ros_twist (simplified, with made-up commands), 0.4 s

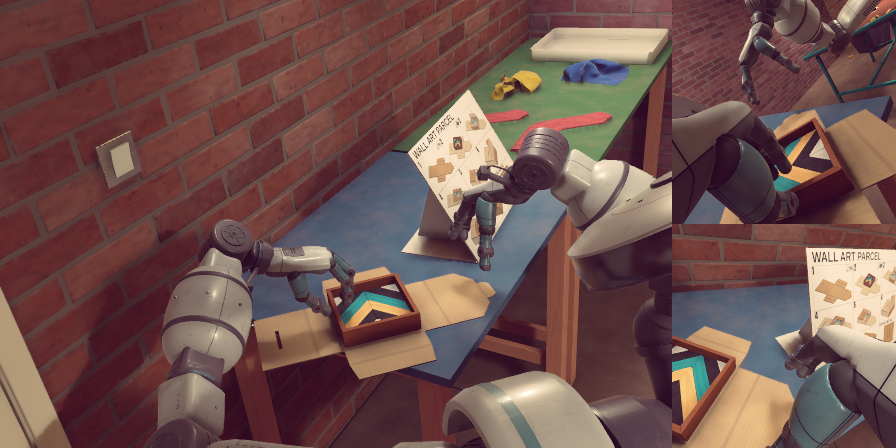R 800 -33 131, -6 33 -94, 100 0 -6, 119, tips 21 -14 152, 30 130 154, 6 130 155. L 819 251 65, 2 -34 -94, -7 94 -34, 24, tips 20 -36 153, 28 -80 154, 6 -81 154. Base. Camera -302 390 847, 87 -13 -47, -22 -97 -13

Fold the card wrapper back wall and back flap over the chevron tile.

right_twist: {linear: {x: 0.069, y: 0.082, z: -0.021}, angular: {x: -0.14, y: 0.02, z: 0.01}}
right_gripper: {position: 0.119}
right_thumb: {thumb_x: 0.000, thumb_y: 0.000, thumb_z: 0.000}
right_index: {index_x: 0.000, index_y: 0.000, index_z: 0.000}
right_middle: {middle_x: 0.000, middle_y: 0.000, middle_z: 0.000}
left_twist: {linear: {x: -0.015, y: -0.022, z: 0.023}, angular: {x: -0.16, y: 0.28, z: 0.53}}
left_gripper: {position: 0.031}
left_thumb: {thumb_x: 0.001, thumb_y: -0.003, thumb_z: 0.000}
left_index: {index_x: 0.003, index_y: 0.002, index_z: 0.000}
left_middle: {middle_x: 0.000, middle_y: 0.003, middle_z: -0.001}
cmd_vel: {linear: {x: 0.000, y: 0.000}, angular: {z: 0.000}}
